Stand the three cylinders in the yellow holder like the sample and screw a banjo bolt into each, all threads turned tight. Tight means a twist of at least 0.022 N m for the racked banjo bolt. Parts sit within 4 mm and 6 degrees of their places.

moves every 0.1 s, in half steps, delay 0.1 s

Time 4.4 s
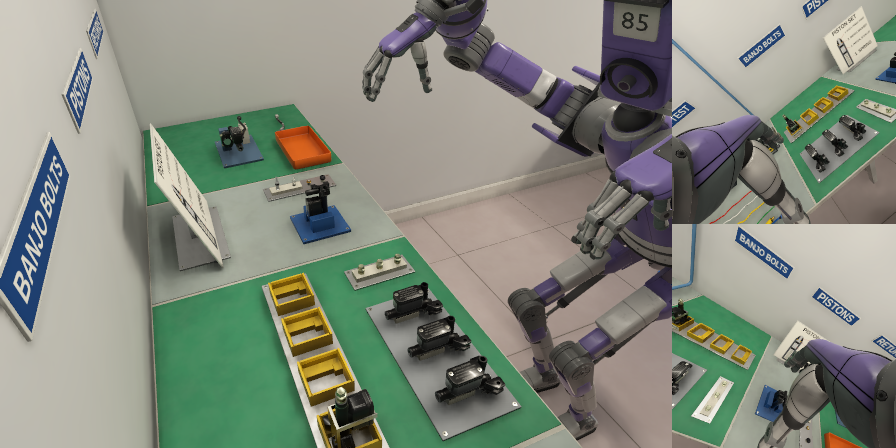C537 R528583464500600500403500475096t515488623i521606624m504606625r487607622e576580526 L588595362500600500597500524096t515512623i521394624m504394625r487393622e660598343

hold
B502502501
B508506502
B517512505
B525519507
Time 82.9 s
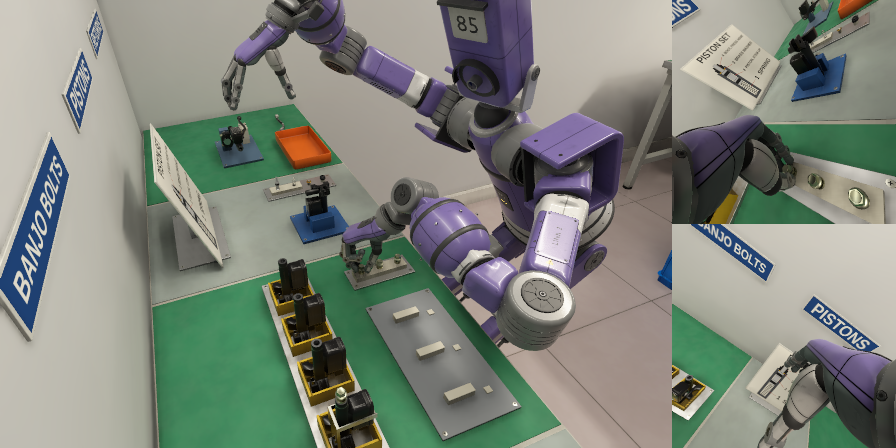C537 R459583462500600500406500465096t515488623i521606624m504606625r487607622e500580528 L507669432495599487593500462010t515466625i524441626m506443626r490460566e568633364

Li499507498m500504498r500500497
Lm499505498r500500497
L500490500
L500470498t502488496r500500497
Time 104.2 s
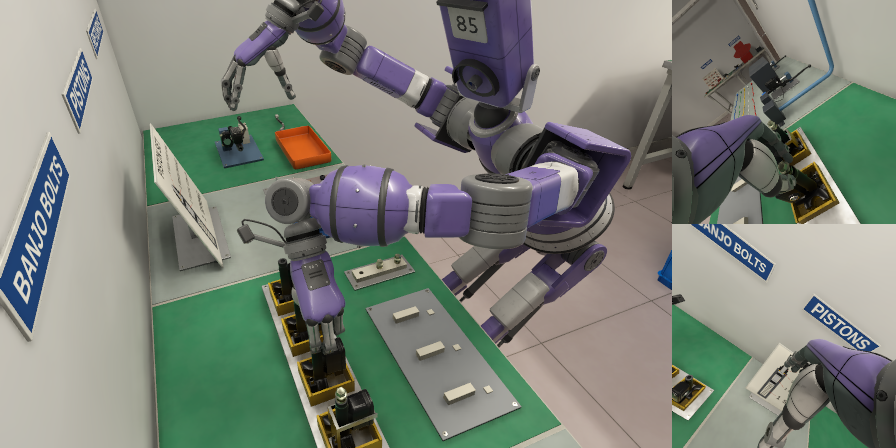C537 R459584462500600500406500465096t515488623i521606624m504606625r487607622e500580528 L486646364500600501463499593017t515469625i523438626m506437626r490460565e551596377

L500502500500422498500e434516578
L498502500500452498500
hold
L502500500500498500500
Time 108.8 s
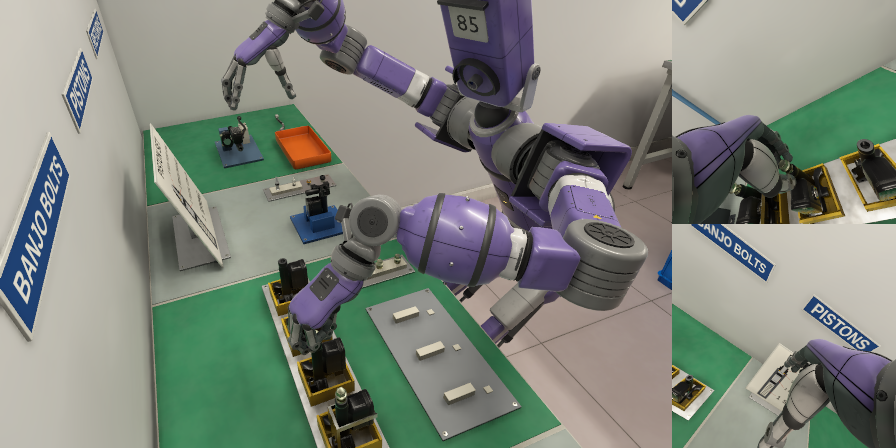C537 R459583462500600500406500465096t515488623i521606624m504606625r487607622e500580528 L486645364500600500583500556017t515469624i524436625m506438625r490460564e578604359

L496498502500378500500
L496500502500378498500e401482564
L498504504502378496500e402466580
L500502502500382496500e411458592
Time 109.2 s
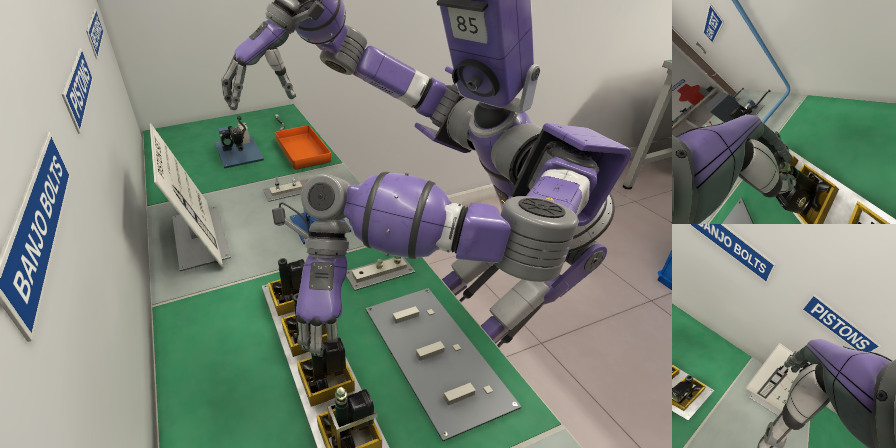C537 R459583462500600500406500465096t515488623i521606624m504606625r487607622e500580528 L486645364499600501500499600016t515469624i524437625m506438625r490460566e559600369

L500498500498400498500e421484583
L498496500498410500500e430508578
L500502502500428500500e440514571
L498500502500460500500
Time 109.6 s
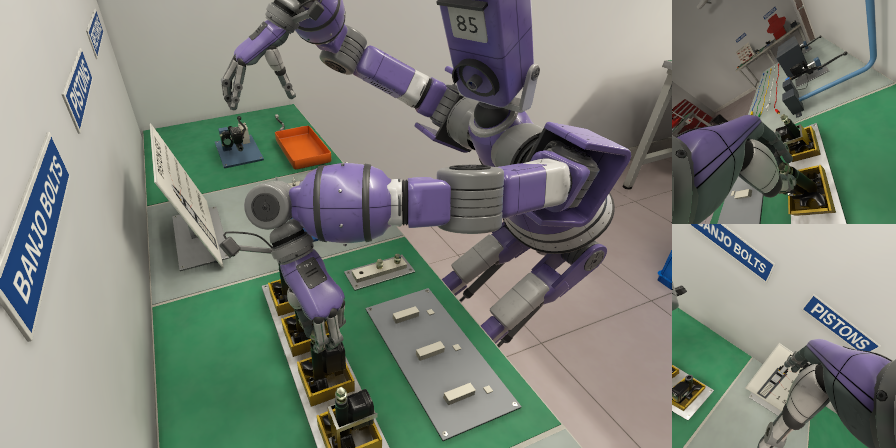C537 R459583462500600500406500465096t515488623i521606624m504606625r487607622e500580528 L486645364500600500430500572016t515469625i524437625m506438625r490460566e543596387

hold
hold
hold
L500500500500500500500
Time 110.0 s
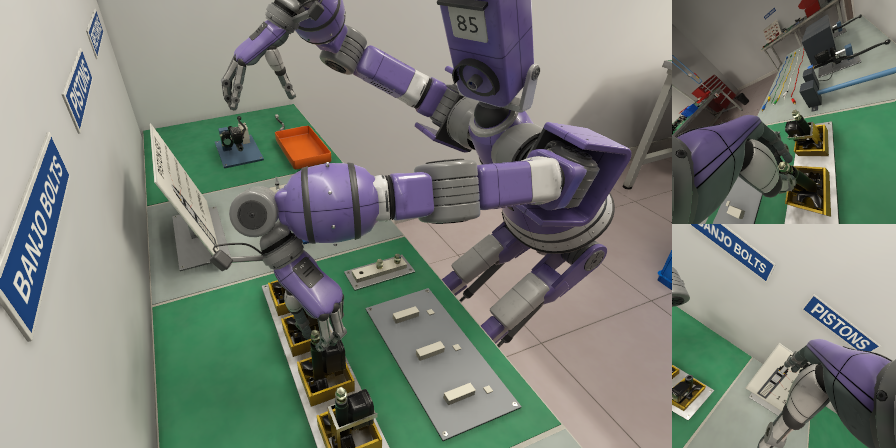C537 R459583462500600500406500465096t515488623i521606624m504606625r487607622e500580528 L485645364500600500419500558016t515469625i524437625m506438625r490460566e538597393

L500500500t500498500m500501500
L500500500500502500500t500495500i500504500m500505500
L500500500500504500500t500495500
L500500500500506500500t500495500i500504500m500505500
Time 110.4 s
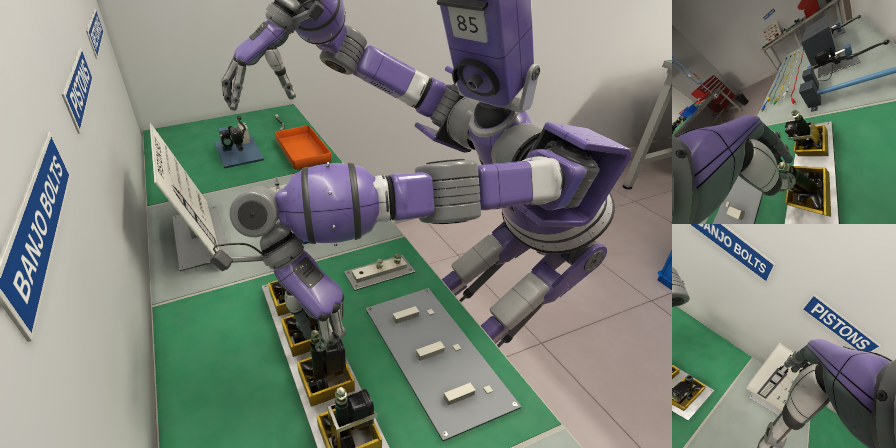C537 R459583462500600500406500465096t515488623i521606624m504606625r487607622e500580528 L485645364500600500419500559012t515466625i524439625m506441625r490460566e538597393

L500500500500508500500t500500499i500505500m500505500
L500500498500530500500t500498499i500501500m500501500e528476476
L500500500500562500500t501492497i499502499m500502498r500500499
L502500500500582500500t501486496i499503498m499504497r500500497e564454445
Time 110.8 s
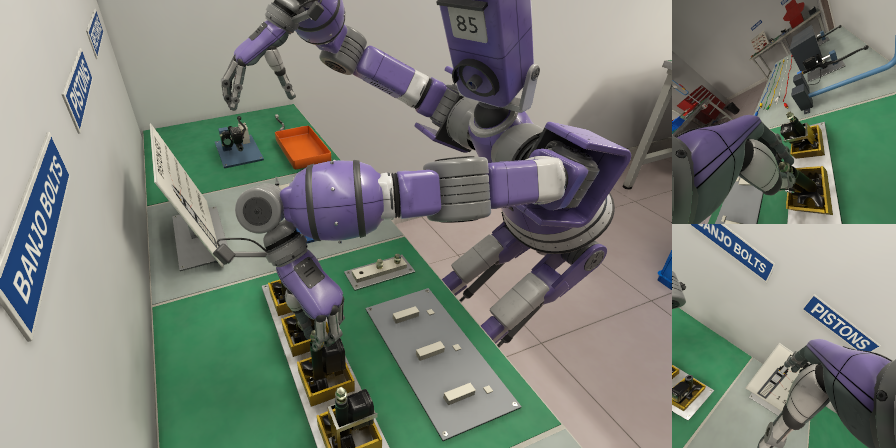C537 R459584462500600500406500465096t515488623i521606624m504606625r487607622e500580528 L485645364500600500431500572009t515466624i524442626m506443626r490460566e541595390

L502500500502598500500t501484495i499505498m499506497
L502502500502610500500i499506498r500500497e590488424
L502502502502618500500t501488496i499507498r500500497e597524414
L502502500500622502500e601544415
